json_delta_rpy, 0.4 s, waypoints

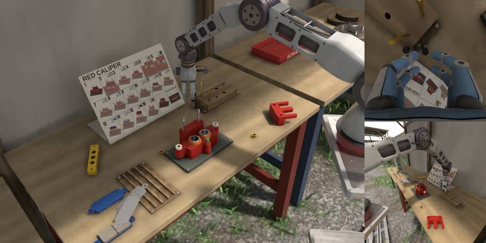R 792 -422 902, 0 -1 -100, -6 100 -1, 25, tips 18 -20 147, 18 20 147, -18 20 146, -18 -20 147. Base. Camera 626 873 1752, 12 -78 -61, -99 -12 -5

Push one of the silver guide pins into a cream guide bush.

{"arm": {"position": {"x": 1.0, "y": 0.0, "z": -22.2}, "thumb": {"thumb_x": 0.0, "thumb_y": -0.1, "thumb_z": 0.0}, "index": {"index_x": 0.0, "index_y": 0.3, "index_z": 0.0}, "middle": {"middle_x": 0.0, "middle_y": 0.1, "middle_z": 0.0}, "ring": {"ring_x": 0.0, "ring_y": -0.1, "ring_z": 0.2}}}
